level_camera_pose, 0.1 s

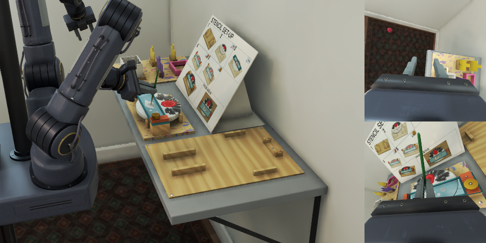R -108 718 1591, 74 46 48, 23 50 -83, 5. L -390 673 2025, 8 84 54, 92 -27 28, 45. Base. Camera 838, -1 47 88, 100 1 0
R473680648574546548523550417005 L402668756508584554592473528045 B500500500

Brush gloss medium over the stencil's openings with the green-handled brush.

R474680645574547548523549416000 L403668756508584554592473528045
